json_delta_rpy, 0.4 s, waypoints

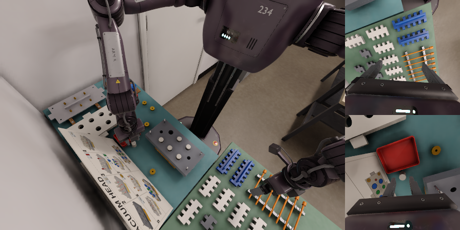R 497 -206 63, 0 0 -100, -91 42 0, 36. L 401 330 182, 0 0 -100, -82 57 0, 110. Base. Camera 690 57 740, -51 -23 -83, -53 84 9

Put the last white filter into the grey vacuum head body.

{"right": {"position": {"x": 0.5, "y": 0.9, "z": -30.5}}, "left": {"position": {"x": 0.0, "y": 0.1, "z": 0.0}}}
